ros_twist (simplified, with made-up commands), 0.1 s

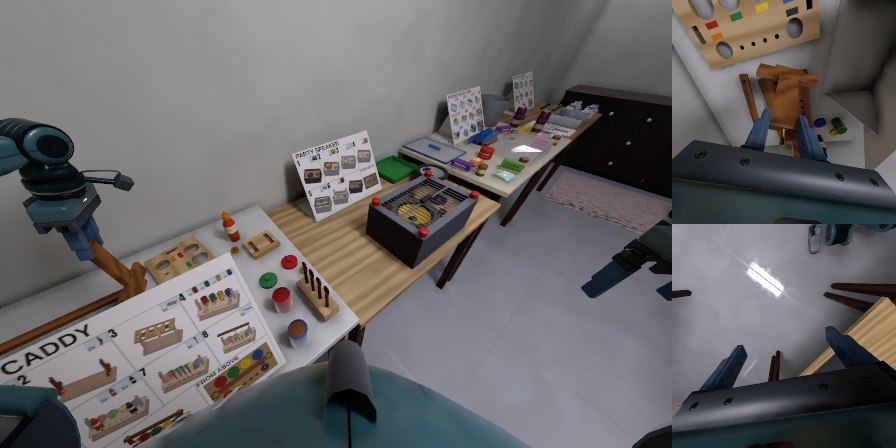R 325 -462 283, 0 0 -100, 0 100 0, 110. L 398 517 261, -19 15 -97, -89 -44 11, 35. Base. Camera 113 3 603, 74 3 -67, 4 -100 0

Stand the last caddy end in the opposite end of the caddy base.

right_twist: {linear: {x: 0.000, y: 0.000, z: 0.000}, angular: {x: 0.00, y: 0.00, z: 0.00}}
right_gripper: {position: 0.110}
left_twist: {linear: {x: -0.114, y: 0.109, z: -0.057}, angular: {x: 0.44, y: -0.06, z: 1.18}}
left_gripper: {position: 0.000}
cmd_vel: {linear: {x: 0.000, y: 0.000}, angular: {z: 0.00}}
